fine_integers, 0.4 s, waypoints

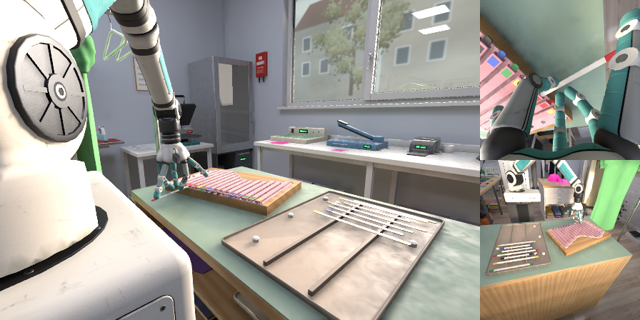R 425 498 51, 5 2 -100, -30 95 0, 17, tips 0 -17 146, 111 -36 131, 10 13 146, -10 13 147, -110 -36 132. Base. Camera 100 -234 299, 62 75 -21, 77 -64 -2
42482,49829,5087,-4693,30552,140,1716,0,-1672,14635,11053,-3587,13122,964,1324,14634,-993,1336,14650,-11002,-3577,13151,0,0,0

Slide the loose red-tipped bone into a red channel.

35250,46928,5208,-4474,30596,112,1747,0,-1683,14636,11235,-3684,12940,986,1262,14617,-1010,1342,14649,-11261,-3682,12896,-13,14,-4
